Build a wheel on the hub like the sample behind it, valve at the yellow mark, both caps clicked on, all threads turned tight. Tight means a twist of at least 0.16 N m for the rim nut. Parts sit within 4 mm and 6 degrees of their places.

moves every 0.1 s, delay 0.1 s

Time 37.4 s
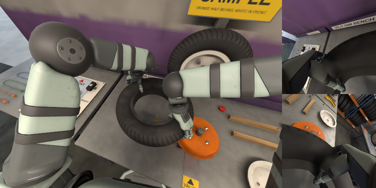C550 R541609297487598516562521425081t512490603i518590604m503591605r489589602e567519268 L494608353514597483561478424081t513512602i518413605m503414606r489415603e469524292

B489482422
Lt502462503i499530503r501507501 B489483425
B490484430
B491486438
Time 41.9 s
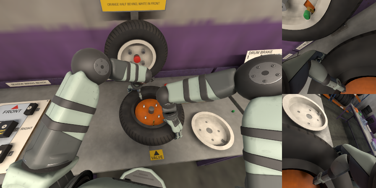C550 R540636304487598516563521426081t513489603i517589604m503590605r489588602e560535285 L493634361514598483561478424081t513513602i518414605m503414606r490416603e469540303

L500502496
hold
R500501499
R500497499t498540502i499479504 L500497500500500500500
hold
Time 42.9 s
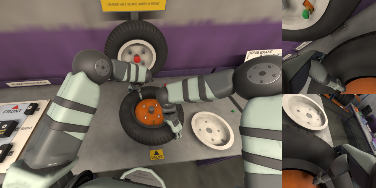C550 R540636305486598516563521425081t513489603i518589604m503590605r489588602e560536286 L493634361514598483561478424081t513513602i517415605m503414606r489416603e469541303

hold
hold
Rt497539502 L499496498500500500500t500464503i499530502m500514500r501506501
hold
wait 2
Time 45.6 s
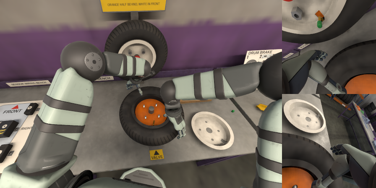C550 R540621304482596522562528427081t513482599i518597599m503598601r489598598e565526278 L492620361518596479562472426081t513519599i517403599m504403601r489402598e466534300

R502465496504500503500 L497464502497500497500
R501474497 L498475502497500498500
R501486498501500501500 L499486501
L499494500
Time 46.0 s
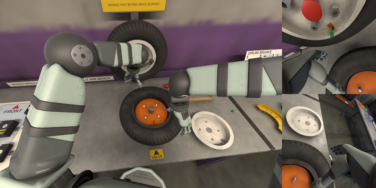C550 R540610304479594526561533428081t513482599i518597599m503598601r489598598e569520271 L492608362522594475561467428081t513519599i517403599m504403601r489402598e465530298

R500499499
hold
Ri500501500m500499501r500497501 Lt500499500i500499500m500501501r500501501
R503499499500495499500t500503502i500498502m500495503r500494503 L500499495501502500500t500496502i500503502m500505503r500504503
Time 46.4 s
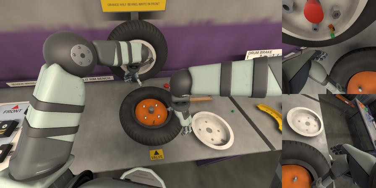C550 R540610303479594526561533428081t513482599i518597599m503598601r489598598e569520271 L492608362521594475561467428081t513519599i517403599m504403601r489402598e465529297

R507498501500488498500t500507504i500494504m500492504r500491504 L500499491502505501500t500493504i500507504m500508504r500508504
R512497501501480496500t500510505i500491505m500489503r500489503 L501497487503508501500t500490505i500510505m500510503r500510504
R516496502501473495500t500509504i500489505m500489502r500488501 L502497483504510501500t500490504i500510504m500511502r500511502
R518496502501470494500t500508503i500489503m500491501r500494500 L502496480505511501500t500491502i500511502m500509500r500510501
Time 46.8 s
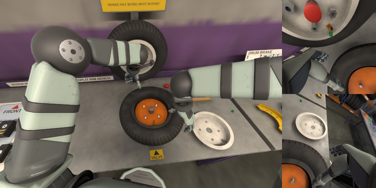C550 R545609304477595521579531447081t513490603i518589604m503586605r489585602e567517267 L492608357518596477553471420081t512510604i517412604m504413605r489413602e462525295

R519496503501469494500t500508501r500496500 L501496479505512501500t500497501i500507501m500505500r500505500
R519495503502468494500t500506502i500498501 L502497479504512501500t500496500m500503500r500503500
R519495503502467494500t500499500i500502500m500500499 L502497480504512501500t500497500i500502500
R519496503501467494500t500501500i500498500m500499500e509495488 L503497480505512501500t500490501i500506501m500503500
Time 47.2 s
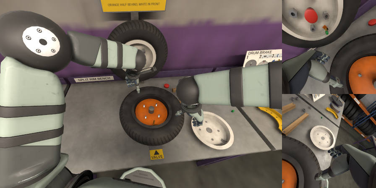C550 R553608306478597513597524490073t513497605i518584606m503581605r489581602e567513262 L493607349512597481539478411071t512503605i517419605m504419605r490419602e458519290

R519496503501468494500t500513501i499493501m500497500e514497489 L502497479505512501500t500499500i501500500m499500500
R519496503501468494500t501530500i499484501m500492500 L502497479504512502500i500498500m500499500
R519496503501468493500t500497499i500502499m500501500 L502496480504512502500
R519495503501468493500t500489498i500505498m500503500 L502496480505512501500i500499500
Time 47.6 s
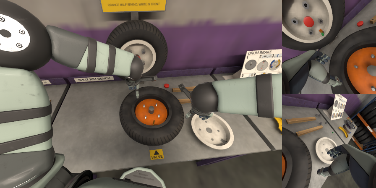C550 R560607307481598506594517530048t513514606i517573607m503576605r489581602e572511258 L494606342508599485525484405069t512501605i518420605m503419605r490419602e455516286

R518495502501468494500 L502497480504512501500
R518496502501467494500 L503498479504513501500
R518497502500467494500i500501500 L504498480503513502500
R516498502499468494500e545519483 L505498480502513502500
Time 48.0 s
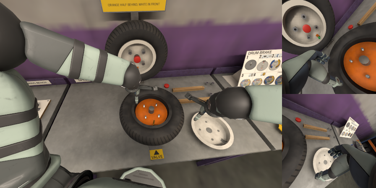C550 R569605309489599500567508574070t513498604i517581605m503581605r489581602e587513248 L495605333503600491505491401070t512502605i518419605m504419605r490419602e452512280

R514498502499468494500e553531485 L507498481502513502500
R513499501498467494500e556541486 L508499481501514502500
R513500501497467494500e550544486 L509500481500514502500
R512500501497468494500e540542487 L510501481499514502500
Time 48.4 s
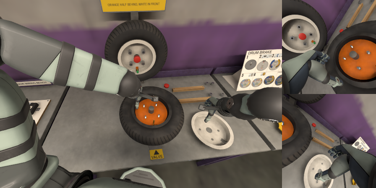C550 R574605309497600496532505594071t513498604i517581605m503581605r489581602e603523243 L498604327499600493488493401070t512502605i518419605m504419605r490419602e450510278

R510500500496468494500e530536488 L511501481498515503500
R508501499496468494500 L513501481497516503500
R506501499495467493500 L513502481496516504500
R505502500494467493500 L515502481496516504500
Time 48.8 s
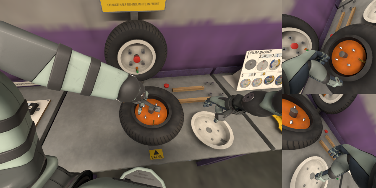C550 R579605310508599492487509599071t513498604i517581605m503581605r489581602e616538237 L503605319492599491467489406070t512502605i518419605m504419605r490419602e450509276

R505502500494468493500 L517503482495516504500
R504503499494469493500 L519504483494517505500
R503504498493468493500 L520504483493517505500
R502504498492468493500 L521504482493517505500
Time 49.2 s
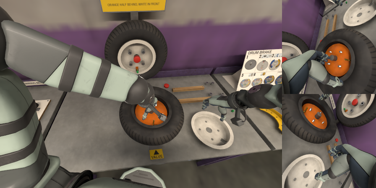C550 R582606310522597491446520582071t513498604i517581605m503581605r489581602e617540238 L510606312482597486447479418070t512502605i518419605m504419605r490419602e454510277

R502504498493469493500 L520504482493517506500
R501504498493469492500 L521504482493518506500
R502504497493468492500 L521505482493518505500
R502504497492468492500e485490521 L521505482493518505500
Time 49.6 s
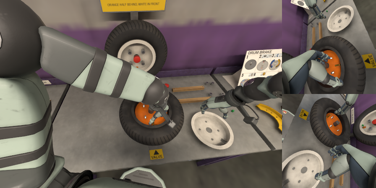C550 R584609309538593495417536542071t513498604i517581605m503581605r489581602e612534245 L520609304469593483429465439070t512502605i518419605m504419605r490419602e463512279

R502504498492469493500 L521505482493517506500
R501504498493470493500 L520504483493516505500
R502504497494472493500 L519504484493515505500
R501503497495478494500 L514503486495513504500
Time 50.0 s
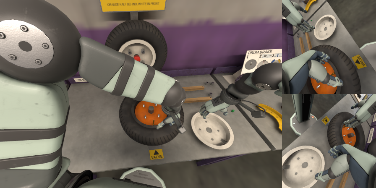C550 R585611309547588505412547500071t513498604i517581605m503581605r489581602e605530252 L529610297457588482420453462070t512502605i518419605m504419605r490419602e472516279

R500501498496485496500 L510502490497509503500
R500500498498491498500 L505501494498505501500
hold
hold
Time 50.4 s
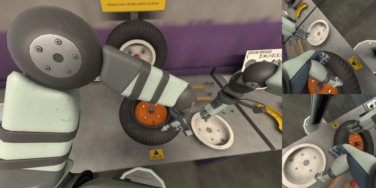C550 R586611309549587509415550485071t513498604i517581605m503581605r489581602e602528255 L532611294453587483418450471070t512502605i518419605m504419605r490419602e476517279

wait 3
R498499500 L498499500
hold
R498499500
hold
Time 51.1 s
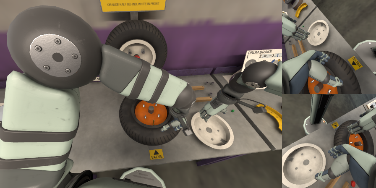C550 R586611309549587509415550485071t513498604i517581605m503581605r489581602e602528255 L532611294453587483418450471070t512502605i518419605m504419605r490419602e476517279

hold
hold
B500496501
B501487505
L500500499 B502476509
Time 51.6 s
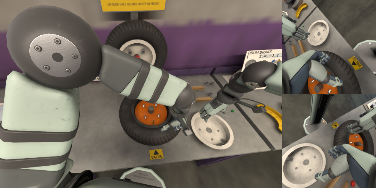C550 R586611309549587509415550485071t513498604i517581605m503581605r489581602e602528255 L532611294453587483418450471070t512502605i518419605m504419605r490419602e476517279

B502465512
B502457515
B503450517
R501499498 B504446519
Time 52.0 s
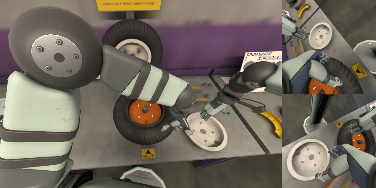C550 R586611309549587509415550485071t513498604i517581605m503581605r489581602e600528254 L532611294453587483418450471070t512502605i518419605m504419605r490419602e475518280

B504443520
B504444520
B504446519
B504451518
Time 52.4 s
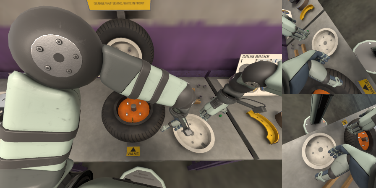C550 R586611309549587509414550485071t513498604i517581605m503581605r489581602e601528255 L532611294453587483418450471070t512502605i518419605m504419605r490419602e475518279

B503457516
B502465512
B502476508
B501487505
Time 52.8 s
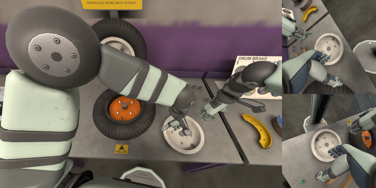C550 R585611309549587509414550485071t513498604i517581605m503581605r489581602e599528255 L531611294453587483419450471070t512502605i518419605m504419605r490419602e473517280

hold
hold
hold
hold
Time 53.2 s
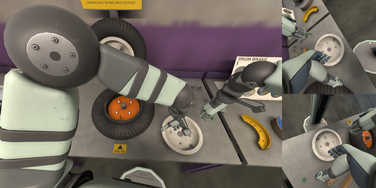C550 R585611309549587509415550485071t513498604i517581605m503581605r489581602e602528255 L531611294453587483418450471070t512502605i518419605m504419605r490419602e476517279

hold
R501510499 L502510499
R498521499 L500520500
R497533499 L499531501
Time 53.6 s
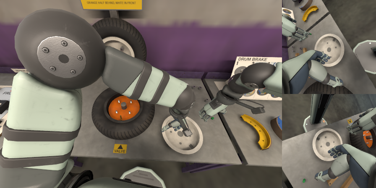C550 R586614309549587509415550485071t513498604i517581605m503581605r489581602e601529256 L532614295453587483418450471070t512502605i518419605m504419605r490419602e476518280

R498539500 L500537502e512525522
R499544499 L502542501e511533529
R499544499 L502542501e512533525
R498543499 L502541500e514531519
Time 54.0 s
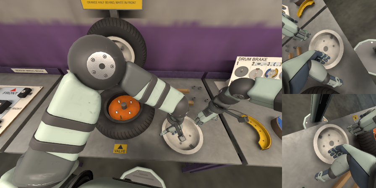C550 R586630309549587508415550485071t513498604i517581605m503581605r489581602e604535261 L533630295453587483419450471070t512502605i518419605m504419605r490419602e481527288

R499540499 L501539500e511533519
R501533499 L497533499e505531519
R503526500 L494526498e499526517
R507515502 L490515497e496514511
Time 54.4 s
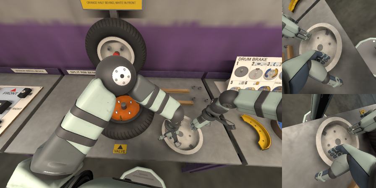C550 R586648309549587509415550485071t513498604i517581605m503581605r489581602e605546268 L533647296453587483419450471070t512502605i518419605m504419605r490419602e485543297

R511505502 L487505495e493504506
R512500502 L485500495
R511499501 L486499495
R509499501 L488500497
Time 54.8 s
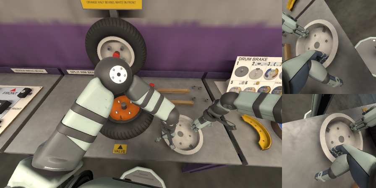C550 R590649310548587509414549485074t513498604i517584605m503584605r489584601e606547268 L529648295454587484418451470074t512502605i518415604m504415605r490415601e483543299

R507500501i500495501m500495500r500495501 Li500506502m500506501r500506501
Ri500492502m500493501r500493502 Li500509502m500509501r500509501
Ri500491502m500491501r500491502 Li499511502m500510501r500510502
Ri500489502m501490501r500490502 Li499512502m499511501r500511502
Ri500488502m501489501r500489502 Li499512502m499512501r500512502
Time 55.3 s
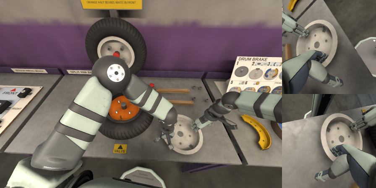C550 R590649310547588509414548484075t513498604i518586604m504585605r490586601e606547268 L529647295455588484417452471075t512502605i518414604m503414605r490414601e482543299

R506500500i500488502m500488501r500488502 Li499513502m500513501r499512502
R506498500i500487502m500488501 L492500497i500514502m500513501r499513501
R507496500i500486502m500487501r500488501 L492498497i500514502m500514501r500514501
R507495501i500486502r500487501 L491497497i500514502m500514500r500514501
R507494501i500485502m500486500r500486501 L490496497i500515502m500514500r500514501
R506493501i499485502m500486500 L489496497m500514500r500514501
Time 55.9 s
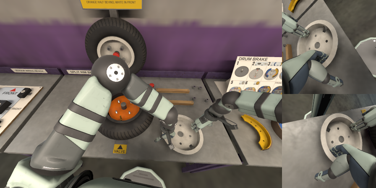C550 R590648310547588509414548484075t513498604i518585604m504584605r490585602e606546267 L529647295455588484417452471074t513502605i518416605m503416605r490416601e481542299

R507493501i499484502m500485500r500486501 L489496497i499515502m500515500r500515501
R507494501i499483502m500485500r500485501 L490497497i499516501
R508493500m500485500 L490495497m500515499r500515501
R508484500501503496500i500483502m500485500r499485501 L490486498500500503500i500516501m500515499r500515501
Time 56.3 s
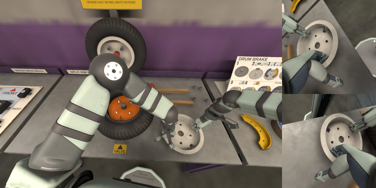C550 R590646310547588509414548483073t513498604i518583605m503583605r490583602e606545266 L529645295456588484417453471072t513502605i517418605m503417605r490417602e480540298

R507472499501504496500i500483502m500485500 L489476499500501503500i500516501m500515499r500515501
R506460498501505496500 L489465500499502503500
R506454496501506497500i500483501m500485499r500486501e501481482 L489458500499502503500
R507451497501506497500 L488454502500502503500m500514499
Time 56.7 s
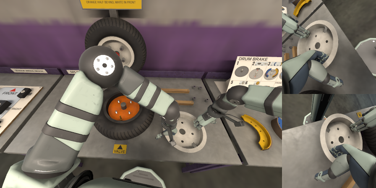C550 R589637309548588507414548485072t513498604i518582605m503581605r489581602e605540263 L529635295455588485416453473071t513502605i518419605m503419605r490419602e477535296

R506451497501506497500 L486454503500503504500
R498454499501507497500 L478457507499504504500
R488459501501509497500i499484501 L468462512499505504500r499514501
R477470505501510496500 L457473518499506503500
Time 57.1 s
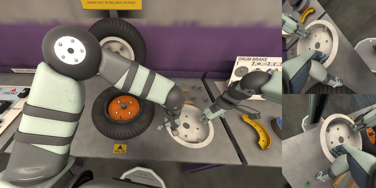C550 R588618308547588505413548490071t513498604i518581605m503580605r490581602e604532256 L527617298455588488414453478071t513502605i518419605m503419605r490419602e469524291

R468482507501510496500 L449484523499506503500i499515502m500514500e463491501
R463492508500510497500 L444493525499506503500e462496503
R461498509500510498500m500487499r500488500 L442499526500507504500e464498502
R461500509501511498500i500484501 L443501526500507504500
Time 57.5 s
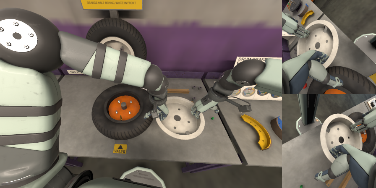C550 R574610310549587500413549499070t513498604i517581605m503580605r489580602e598527259 L512608307454589493412453488070t513502605i517419606m503419605r489419602e454520291

R461501507501511497500m501488499 L444501525500506504500
R460501507501511497500r500489500e476502524 L443500526500506503500i500516501
R459501507500510497500 L442501527500506503500
R459501508500510498500 L443501528500506503500
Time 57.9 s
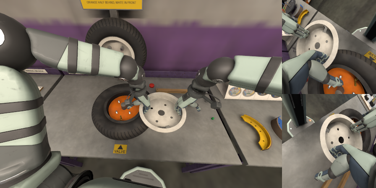C550 R555610314548587494413549510070t513498604i518581605m503580605r490580602e589527268 L493609319453588499412453499070t513502605i517419606m503420605r489419602e441520290

R458501507500511498500m500489500 L443501528500506503500i500515500m501513499
R458501507500511497500r500490501 L443500528500506503500r500513500
R458501506500511497500 L444500528501506503500m501512499
R458501506500511498500 L444500529501506503500
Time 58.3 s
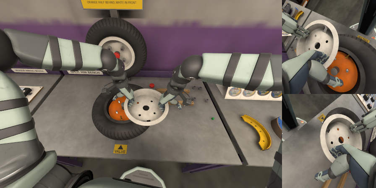C550 R532610319547587487415549521071t513498604i518581605m503580605r490580602e572528278 L472609332453588505413453511069t513502605i518420605m504421605r489420602e431521289

R458502506500510498500r500490501e462510517 L445500529501506503500i500513501r500512500
R460502506500510497500i500484501 L447499528501506503500m500511500
R463502505499510497500 L451499527501505502500m500510500r500511501
R472501503499508498500 L460498522501503502500
